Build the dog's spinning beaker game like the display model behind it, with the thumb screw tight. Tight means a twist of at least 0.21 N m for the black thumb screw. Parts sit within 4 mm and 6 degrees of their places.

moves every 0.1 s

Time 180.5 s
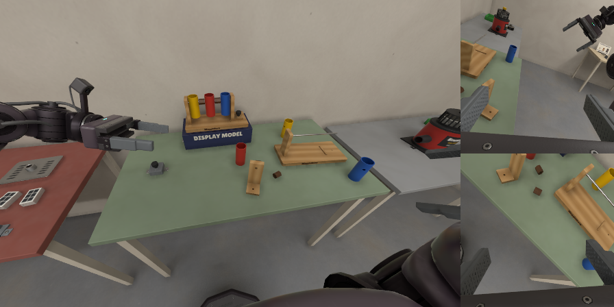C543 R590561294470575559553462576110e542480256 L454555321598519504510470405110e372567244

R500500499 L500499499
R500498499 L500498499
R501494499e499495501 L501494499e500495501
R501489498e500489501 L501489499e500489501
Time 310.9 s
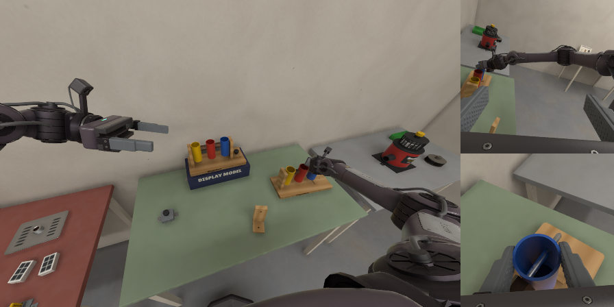C543 R619662397548564561578500438048e604584284 L454555321598519504510470405110e372567243

hold
hold
hold
hold
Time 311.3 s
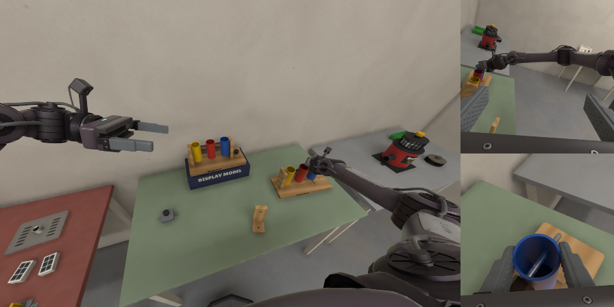C543 R619662397548564561578500438048e604584284 L454555321598519504510470405110e372567243

hold
hold
hold
hold
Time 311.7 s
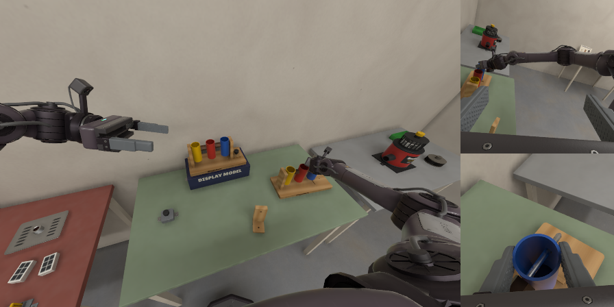C543 R619662397548564561578500438048e604584284 L454555321598519504510470405110e372567243

hold
hold
hold
hold
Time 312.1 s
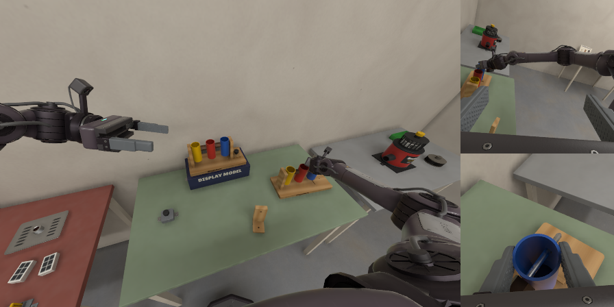C543 R619662397548564561578500438048e604584284 L454555321598519504510470405110e372567243

hold
hold
hold
hold
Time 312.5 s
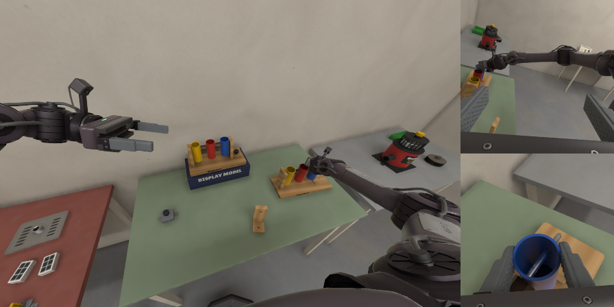C543 R619662397548564561578500438048e604584284 L454555321598519504510470405110e372567243

hold
hold
hold
hold
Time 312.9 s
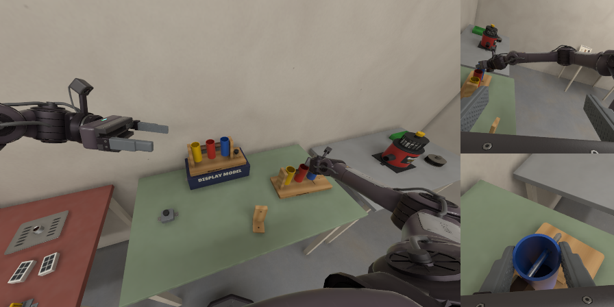C543 R619662397548564561578500438048e604584284 L454555321598519504510470405110e372567243

hold
hold
hold
hold
